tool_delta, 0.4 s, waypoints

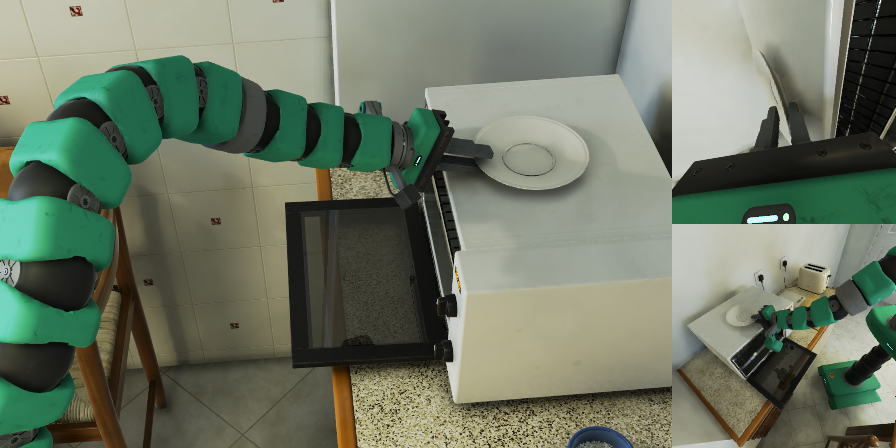R 174 850 996, 91 36 21, -35 93 -7, 15. Camera 1132, -3 70 72, 100 4 0

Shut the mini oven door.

R499502488501500500500
